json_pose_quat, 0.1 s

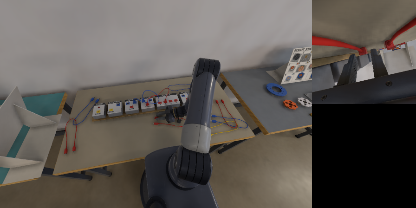R 429 52 21, 19 87 -45, -98 22 0, 28. Base. Head -10 54. Camera 13 140 770, 58 -10 -81, -18 -98 0
{"arm": {"position": [0.429, 0.052, 0.021], "rotation": [0.408, -0.533, 0.664, 0.329], "gripper": 0.028}, "base": [0.000, 0.000, 0.000], "head": [-0.176, 0.943]}

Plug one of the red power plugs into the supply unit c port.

{"arm": {"position": [0.430, 0.054, 0.017], "rotation": [0.409, -0.533, 0.664, 0.329]}, "head": [-0.174, 0.943]}
